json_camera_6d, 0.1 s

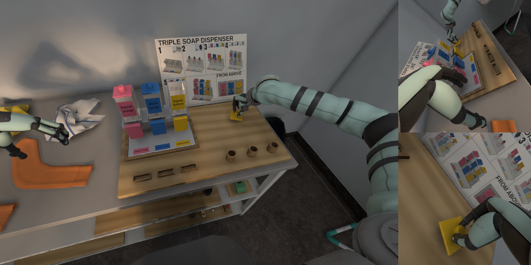R 162 -87 684, -3 64 77, -40 -71 58, 6, tips 13 25 104, 13 50 105, 5 37 60. L -351 33 359, -3 64 77, -83 41 -38, 67, tips 12 1 104, 20 -79 105, 6 -79 106. Base. Head -14 43. Camera 1366, 3 -64 -77
{"right": {"position": [0.162, -0.087, 0.684], "rotation": [-0.914, 0.290, -0.283, -0.404, -0.712, 0.575], "gripper": 0.006, "thumb": [0.013, 0.025, 0.104], "index": [0.013, 0.050, 0.105], "middle": [0.005, 0.037, 0.060]}, "left": {"position": [-0.351, 0.033, 0.359], "rotation": [0.558, 0.649, -0.518, -0.830, 0.414, -0.375], "gripper": 0.067, "thumb": [0.012, 0.001, 0.104], "index": [0.020, -0.079, 0.105], "middle": [0.006, -0.079, 0.106]}, "base": [0.000, 0.000, 0.000], "head": [-0.244, 0.749]}

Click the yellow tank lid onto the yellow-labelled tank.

{"right": {"position": [0.163, -0.113, 0.653], "rotation": [-0.915, 0.294, -0.278, -0.403, -0.708, 0.579], "gripper": 0.000, "thumb": [0.014, 0.034, 0.102], "index": [0.014, 0.041, 0.102], "middle": [0.005, 0.036, 0.057]}, "left": {"position": [-0.352, 0.033, 0.359], "rotation": [0.558, 0.649, -0.518, -0.830, 0.414, -0.375], "gripper": 0.067, "thumb": [0.013, 0.001, 0.104], "index": [0.020, -0.078, 0.105], "middle": [0.006, -0.080, 0.106]}, "base": [0.000, 0.000, 0.000], "head": [-0.244, 0.751]}
